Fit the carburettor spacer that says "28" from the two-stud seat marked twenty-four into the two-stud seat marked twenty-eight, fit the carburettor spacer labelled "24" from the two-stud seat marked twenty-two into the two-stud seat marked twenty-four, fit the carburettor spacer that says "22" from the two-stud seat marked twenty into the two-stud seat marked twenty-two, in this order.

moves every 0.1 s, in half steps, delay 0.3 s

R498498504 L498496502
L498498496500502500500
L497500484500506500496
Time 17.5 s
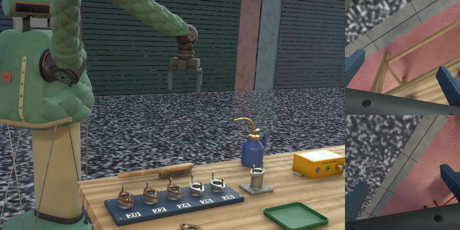C512 R302533566500600500594500466110e189526594 L510556612500600500594500466110e407449565

L496506464500510500500
L495510444500514500500
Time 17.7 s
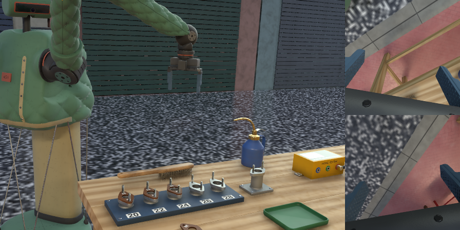C512 R302534567500600500594500466110e189526594 L510556611500600500594500466110e407449565

L494516424500516500500
L493518406498516500496
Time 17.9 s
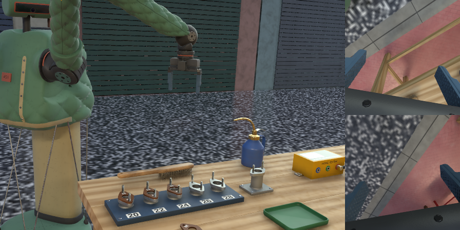C512 R302534567500600500594500466110e189527594 L510556609500600500593500463106e406449564

L492520398498516500500
L492520396498516500500e469524474
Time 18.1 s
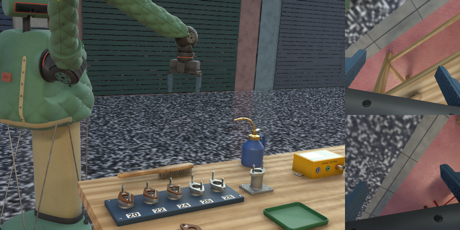C512 R302534567500600500594500466110e189527594 L510558602500600501591500458106e404450563

L492520396500516500500e471526474
L492522394500516500496
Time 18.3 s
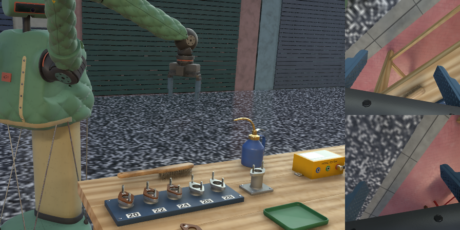C512 R302534566500600500594500466110e189527594 L509560592500600500588500453102e401452561

L490522394498516500500
L490524392498516498500
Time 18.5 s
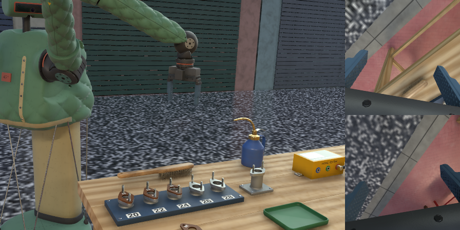C512 R302534566500600500594500466110e189526594 L509563581500600500586501448102e399454559

L492524394498518498500e482534473
L492524396498518500496e491536474
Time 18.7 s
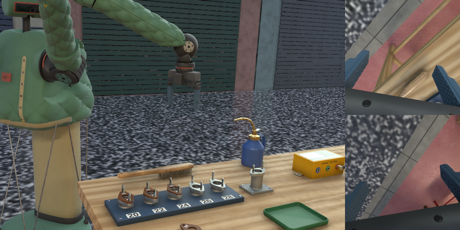C512 R302534567500600500594500466110e189526594 L508566570500600501582501443098e396456556

L492524396498516500500e495538474
R500496504 L492524396498516500500e494542470
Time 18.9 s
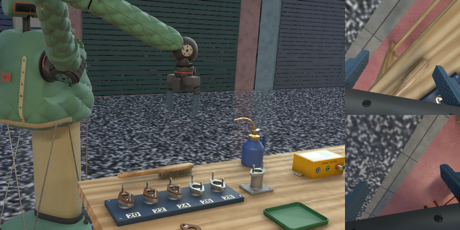C512 R302534567500600500594500466110e189526594 L507568558500600501579500439098e394459554

L492524396498516500500e496544470
L492526396498516500496e500548470
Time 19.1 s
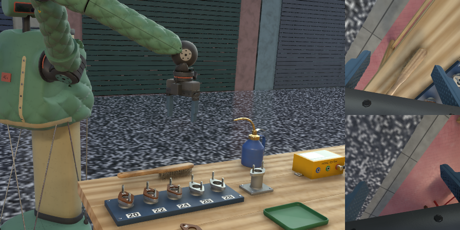C512 R302534567500600500594500466110e189526594 L506571547500600500575500434094e393462552

L492528396500516500500e502552470
L492528396500516500500e506552472
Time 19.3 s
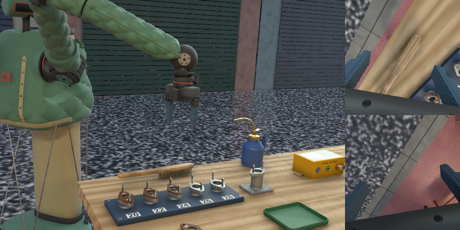C512 R302533567500600500594500466110e189526594 L506574536500600500571500429094e392465549

L492530398498516500500
L493532400498516500496
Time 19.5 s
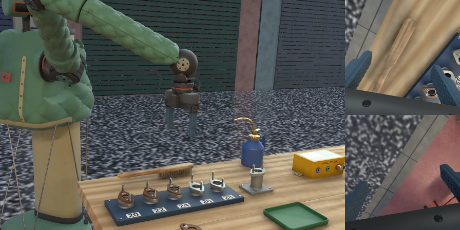C512 R302534567500600500594500466110e189526594 L505577525500600500567500426090e392469547

L492534398498518498500
L493536402498516498500e519562473
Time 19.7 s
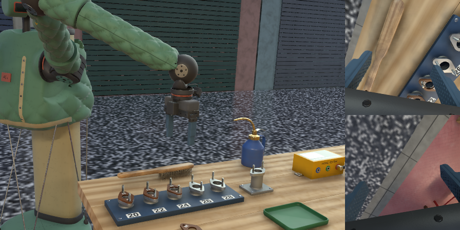C512 R302534566500600500594500466110e189526594 L504581514500600501562501422090e393474544

L491538410498516500500
L494536426498516500500
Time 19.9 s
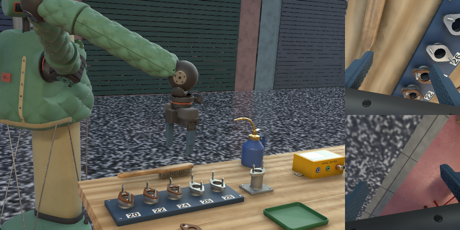C512 R302533567500600500594500466110e189526594 L504585503500600501558501418086e394478542

L495536442498516500500
L496534456498512500497
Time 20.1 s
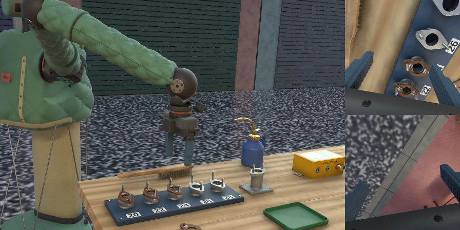C512 R302534566500600500594500466110e189526594 L503589493500600501553501415086e395484539

L497528474498508500497
L499520488498504500497
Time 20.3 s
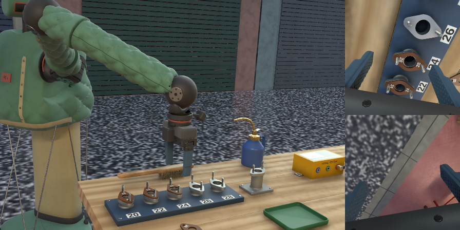C512 R302533566500600500594500466110e189526594 L503593485500600501547501412086e397488538

L500510498
Le510520493
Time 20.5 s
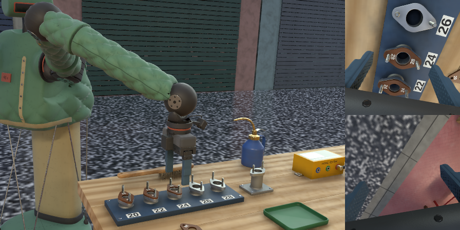C512 R302533567500600500594500466110e189526594 L502597481500600501544501410086e399492536

L498496502
hold
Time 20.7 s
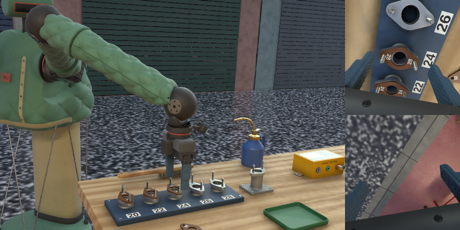C512 R302533567500600500594500466110e189526594 L502600480500600500543500410083e399494536

hold
hold
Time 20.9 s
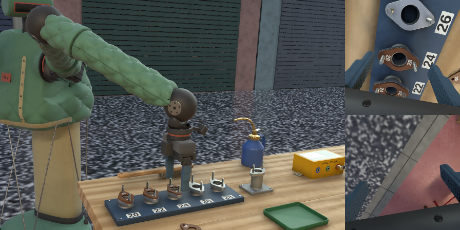C512 R302533567500600500594500466110e189526594 L502600480500600500543500410083e400495536

hold
hold
L498492504
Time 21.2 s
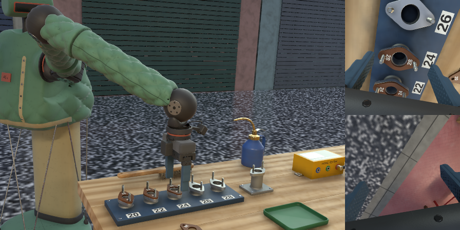C512 R302534567500600500594500466110e189526594 L502600480500600500543500410083e400495536

L498490506
L498492504500502500500
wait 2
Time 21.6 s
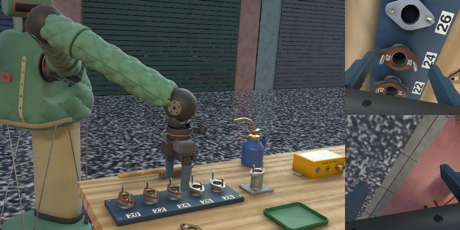C512 R302534567500600500594500466110e189526594 L502600480500600500543500410083e400494536

hold
L496502504
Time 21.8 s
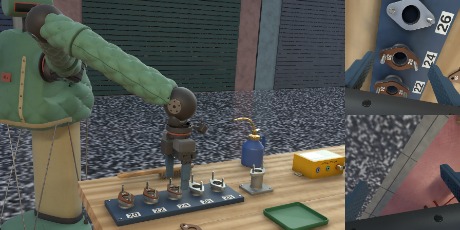C512 R302533567500600500594500466110e189526594 L502599480500600500543500409083e400494536

L494508506
L492512506
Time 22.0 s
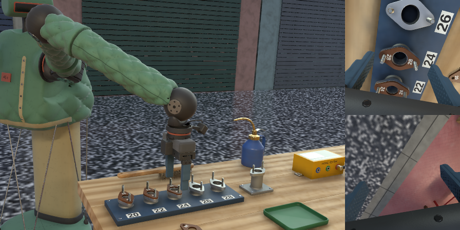C512 R302533567500600500594500466110e189526594 L502599480500600500542500409083e400494536

L494512506
L496512504
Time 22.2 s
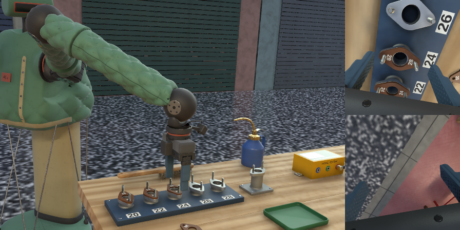C512 R302533567500600500594500466110e189526594 L502600480500600500542500409083e400494536

L498510502
L500506502
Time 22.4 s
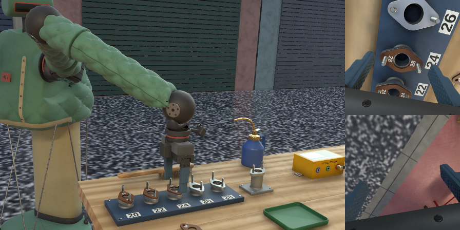C512 R302533567500600500594500466110e189526594 L501602480500600500542500409083e399495535

hold
hold
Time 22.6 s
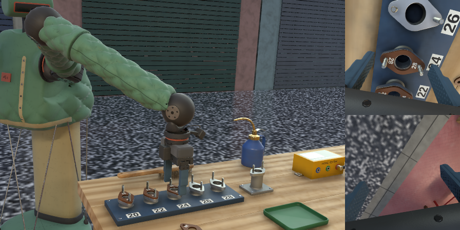C512 R302533567500600500594500466110e189526594 L501604481500600500542500409083e399496535

L498496502500500500475
Le506514498
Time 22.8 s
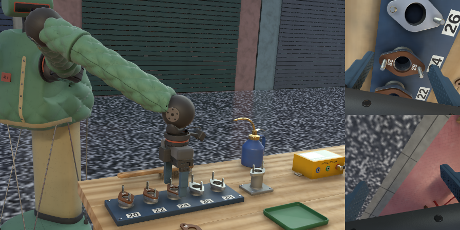C512 R302534566500600500594500466110e189526594 L501605481500600500542500409083e399497535

L498496502
hold
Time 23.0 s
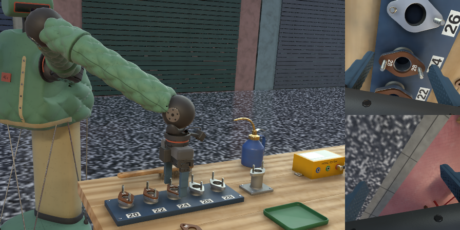C512 R302533567500600500594500466110e189526594 L501605481500600500542500409083e399497535

hold
hold
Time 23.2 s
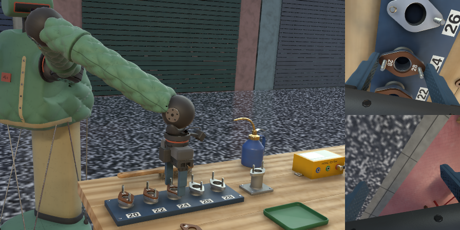C512 R302534567500600500594500466110e189526594 L501605481500600500542500409069e400496535

L498490502
L498486504
L498478504
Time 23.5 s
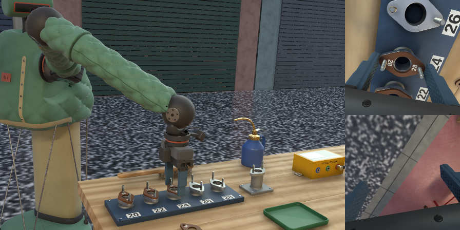C512 R302533567500600500594500466110e189526594 L501605480500600500542500409069e400496535

L500470504
L500462502
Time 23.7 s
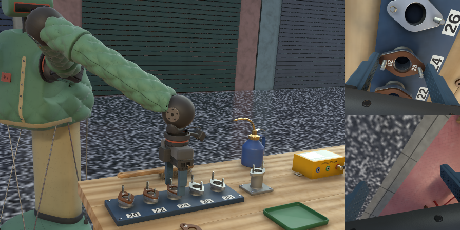C512 R302534566500600500594500466110e189526594 L501604480500600500542500409069e400496535

L502460504
L513464509
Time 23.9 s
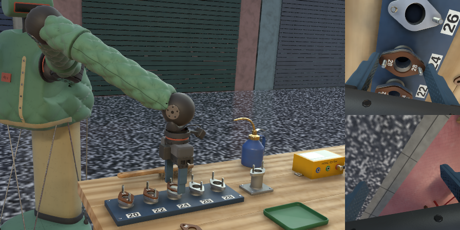C512 R302534566500600500594500466110e189526594 L501602481500600500542500409069e399495535

L529470516
L551478525e544510504
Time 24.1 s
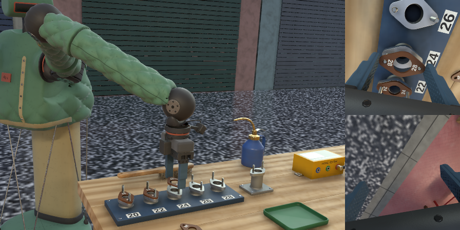C512 R302533567500600500594500466110e189526594 L501599481500600500542500409069e399494536

L570484536e560514505
L580490542e566520506
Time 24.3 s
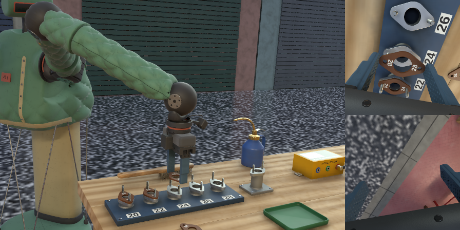C512 R302533567500600500594500466110e189526594 L503595482500600500542500409069e399492536

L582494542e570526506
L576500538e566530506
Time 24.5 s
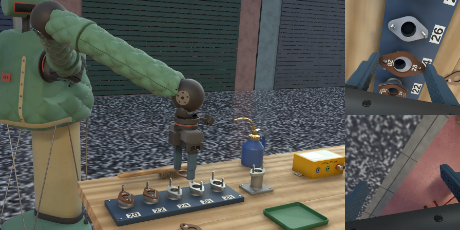C512 R302534566500600500594500466110e189526594 L509594484500600500542501409069e403491537

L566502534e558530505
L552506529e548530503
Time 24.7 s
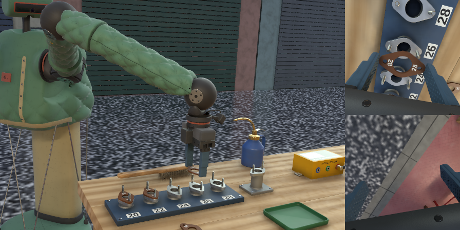C512 R302533567500600500594500466110e189526594 L518593488499600500542501409069e409491539

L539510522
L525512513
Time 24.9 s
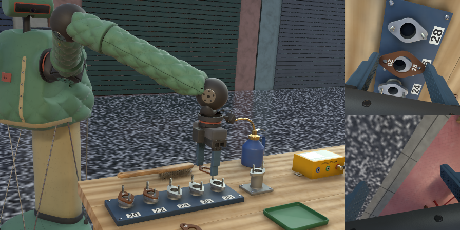C512 R302533567500600500594500466110e189526594 L525594492499600500542501409069e416493540

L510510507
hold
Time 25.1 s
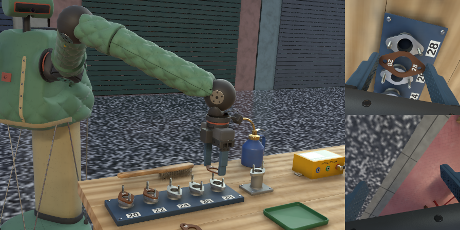C512 R302533567500600500594500466110e189526594 L531595494499600500542501409069e421494541

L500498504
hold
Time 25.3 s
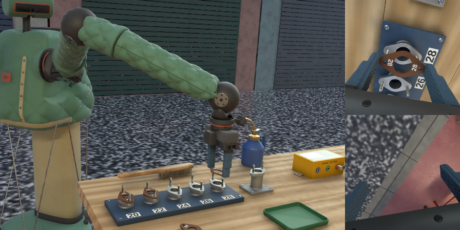C512 R302533567500600500594500466110e189526594 L533597495499600500542501409069e424495541

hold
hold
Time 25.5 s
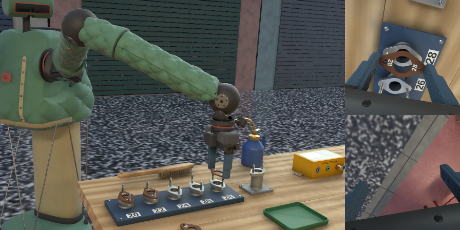C512 R302534566500600500594500466110e189526594 L533597495500600500542500409069e424496541

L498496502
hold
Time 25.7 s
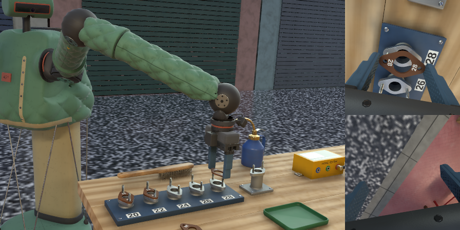C512 R302533567500600500594500466110e189526594 L533597496500600500542500409069e424496541

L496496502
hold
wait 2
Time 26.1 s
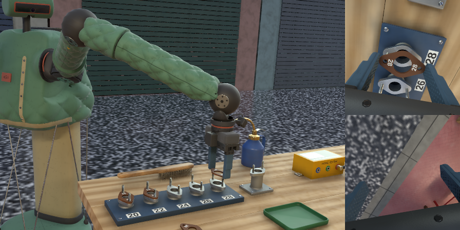C512 R302533567500600500594500466110e189526594 L533597496500600500542500409069e424496541

L498494502502500496500
L496492500505500490500
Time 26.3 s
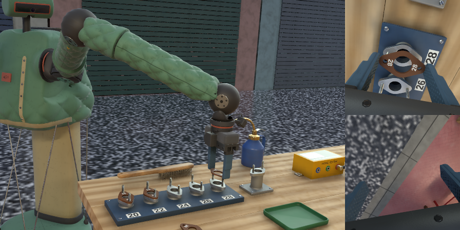C512 R302533567500600500594500466110e189526594 L533598495500600500542500409069e424496541

L496494500505500488500
L498498502505500488500
L500500504
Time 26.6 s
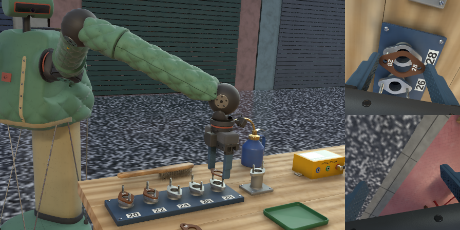C512 R302533567500600500594500466110e189526594 L533598496500600501542500409069e424496541

hold
hold
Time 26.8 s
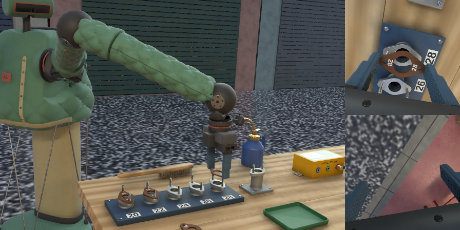C512 R302533567500600500594500466110e189526594 L533597495505600503542501409069e420497539

hold
L498494502
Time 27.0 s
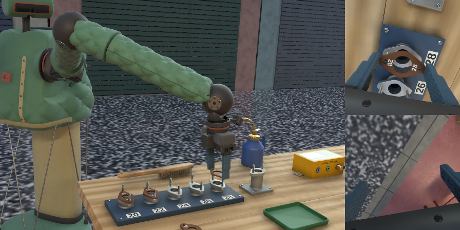C512 R302534566500600500594500466110e189526594 L533598495508600504542501409069e418499538

hold
L498496502
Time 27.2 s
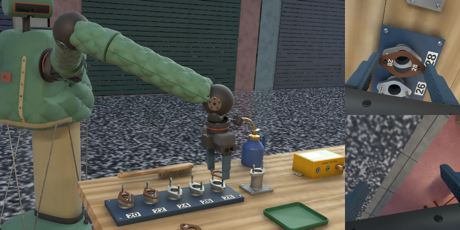C512 R302533567500600500594500466110e189526594 L533598495508600504542501409069e418499538

L498498502
L500502504
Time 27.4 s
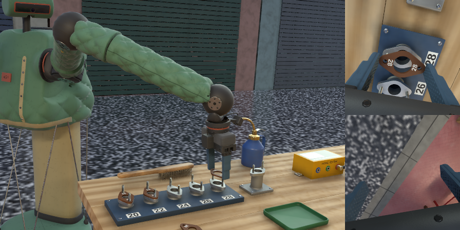C512 R302533567500600500594500466110e189526594 L533598495508600504542501409069e418499538

L500506504
L498504502
